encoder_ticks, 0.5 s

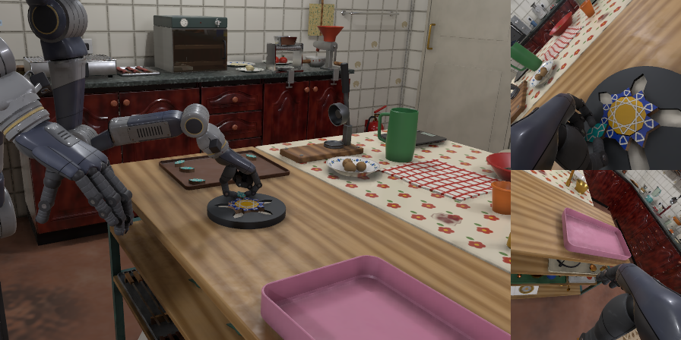R joints 37 16 7 129 26 -115 -27, 352 -346 211, 0 0 -100, 100 0 0, 96, tips 15 -12 123, 21 106 124, 4 106 125, -13 107 122, -28 104 102. L joints -7 8 11 92 -13 -64 19, 506 253 17, 0 0 -100, -93 -37 0, 8, tips 18 -30 107, 18 -63 108, 6 -44 64, -10 -41 58, -21 -41 52. Torso joints 584. Base. Camera 635 -970 497, -7 95 -31, 100 8 2
2473,2232,2128,3520,2339,738,1739,96,15,-12,123,21,106,124,4,106,125,-13,107,122,-28,104,102,1968,2140,2174,3093,1899,1315,2263,8,18,-30,107,18,-63,108,6,-44,64,-10,-41,58,-21,-41,52,584,0,0,2048

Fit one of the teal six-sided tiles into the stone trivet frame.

2472,2232,2128,3520,2339,738,1739,96,15,-12,123,21,106,124,4,106,125,-13,107,122,-28,104,102,1969,2139,2175,3086,1900,1323,2263,0,17,-32,106,19,-58,106,6,-44,64,-10,-41,58,-21,-40,53,584,0,0,2048
